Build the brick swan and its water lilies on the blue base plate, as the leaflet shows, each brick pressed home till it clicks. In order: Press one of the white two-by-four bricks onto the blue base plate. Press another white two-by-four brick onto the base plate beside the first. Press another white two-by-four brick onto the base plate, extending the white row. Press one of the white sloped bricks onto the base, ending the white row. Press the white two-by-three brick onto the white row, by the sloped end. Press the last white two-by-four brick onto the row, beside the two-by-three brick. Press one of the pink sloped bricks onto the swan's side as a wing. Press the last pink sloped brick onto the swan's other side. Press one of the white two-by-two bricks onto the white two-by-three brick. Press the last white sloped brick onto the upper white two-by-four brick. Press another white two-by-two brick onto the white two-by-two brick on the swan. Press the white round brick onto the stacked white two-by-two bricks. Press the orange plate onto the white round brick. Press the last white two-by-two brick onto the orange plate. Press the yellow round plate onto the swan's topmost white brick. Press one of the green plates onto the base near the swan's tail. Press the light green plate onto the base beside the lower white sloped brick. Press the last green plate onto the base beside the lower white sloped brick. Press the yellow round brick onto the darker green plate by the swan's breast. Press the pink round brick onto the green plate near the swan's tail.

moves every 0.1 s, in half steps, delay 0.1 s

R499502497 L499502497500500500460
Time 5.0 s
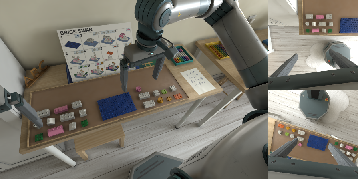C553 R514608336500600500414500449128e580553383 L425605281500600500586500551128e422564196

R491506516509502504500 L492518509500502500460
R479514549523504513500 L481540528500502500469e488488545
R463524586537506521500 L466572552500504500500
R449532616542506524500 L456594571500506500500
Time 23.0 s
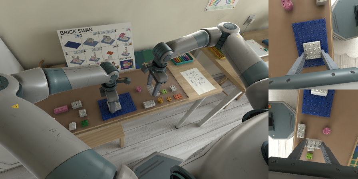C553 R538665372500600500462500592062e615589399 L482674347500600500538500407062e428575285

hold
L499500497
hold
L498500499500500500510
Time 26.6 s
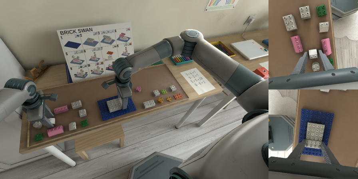C553 R497673352500600500462500592062e571595387 L410675321500600500532500405045e413581238

R501544498
R501538498 L498504499500500500474
R501520498
R501504498
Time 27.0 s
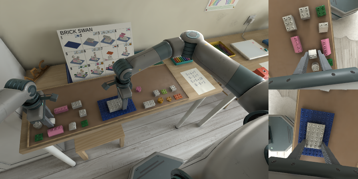C553 R497674352500600500462499592063e572596387 L411675321500600500532500405030e413581238

R501500498
hold
hold
hold
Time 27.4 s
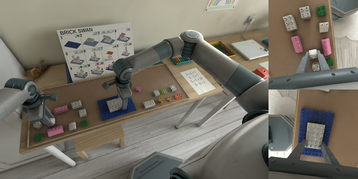C553 R497674353500600500462500592062e572596387 L410675321500600500532500405030e413581238

hold
hold
R499500497500500500510 L506472499
R499498497 L519440504e505468521
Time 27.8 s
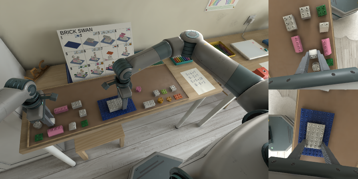C553 R497674353500600500462500592062e572596387 L410675321500600500532500405030e413581238

L555420519e508458535
R502494497 L593428530500498500500e512452557
R513474499 L624454542e515460581
R530450502500502500500 L635478547e518470597
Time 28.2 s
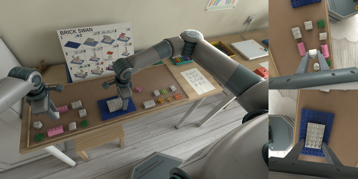C553 R497673352500600500462500592072e572595387 L421662325499600500533501406030e413576239

R565442508 L641496549499498497500e521478607
R600452513 L643502550499496497500e527482616
R628472518 L646502549e534482623
R637486519499502497500 L646502549501496498500e542482629
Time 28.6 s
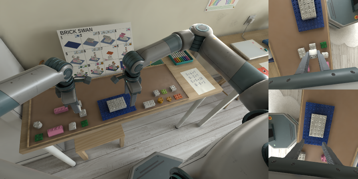C553 R509664355499600500463499593072e581590391 L446661335499600500534500406030e416571253

R640498519499502497500 L644502548e550484632
R641502517499502497473 L644502548501498498500e557486632
R643504518 L644502548501498498500e568492637
R638508518 L644502548e577492635
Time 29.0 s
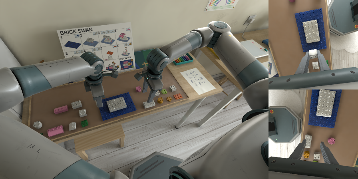C553 R534663359499600500464499593046e603588398 L471661344499600500536500407030e423567273

R619518514499502497500 L641506549501496498500e585496634
R594528509 L638512546
R557524503 L616528539
L586542527501498498500
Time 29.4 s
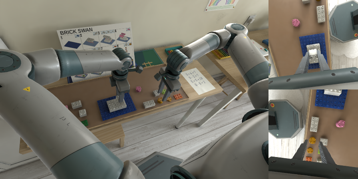C553 R554666362499600500464500593045e625589400 L497662353499600500538500407030e436565293

R505504496 L549536514
L519520504
hold
hold
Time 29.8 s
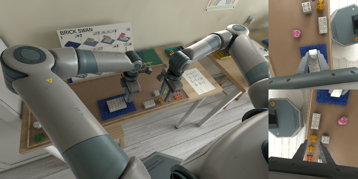C553 R556667362500600500464500593045e628590400 L505667356500600500539500408030e443569303

hold
hold
hold
L500502500
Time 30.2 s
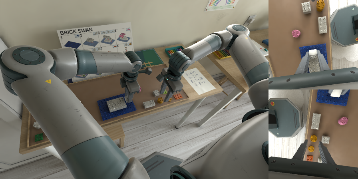C553 R556667362500600500464500593045e628590399 L505667356500600500538500408030e442569303

hold
L498502499
hold
hold
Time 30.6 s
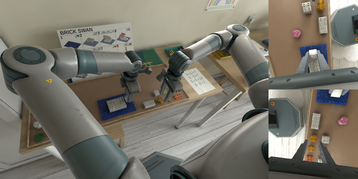C553 R556667362500600500464500593045e628590400 L505667357500600500538500408030e443569303

L496514495
L495528494
L495532494
L495528497e514516519
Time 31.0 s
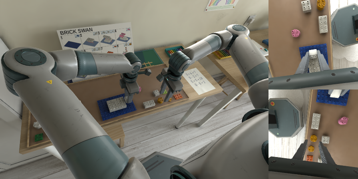C553 R556667362500600500464500593045e628590400 L505670356500600500538500408030e442570303

L498520496
L498516496
L499520497
L499530497
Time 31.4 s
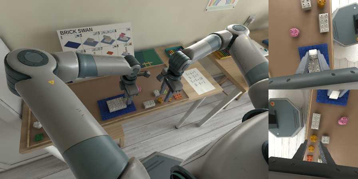C553 R556667362500600500464500593045e628590400 L504672356500600500538500408030e442572304

L499532497
L499530497
L501522496
L501514496
